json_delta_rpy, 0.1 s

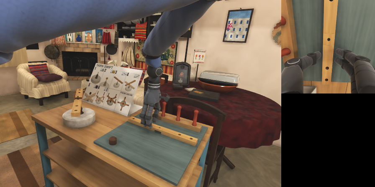R 782 -143 52, 0 0 -100, -98 -19 0, 43, tips 0 -33 176, 15 32 178, -15 33 178. Base. Camera 188 -628 446, 69 66 -31, 70 -71 5

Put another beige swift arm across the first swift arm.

{"arm": {"position": {"x": -0.4, "y": -0.4, "z": -4.8}, "grip": 0.29, "thumb": {"thumb_x": 0.0, "thumb_y": -3.0, "thumb_z": 0.1}, "index": {"index_x": 0.0, "index_y": 1.9, "index_z": 0.6}, "middle": {"middle_x": 0.0, "middle_y": 1.7, "middle_z": 1.5}}}
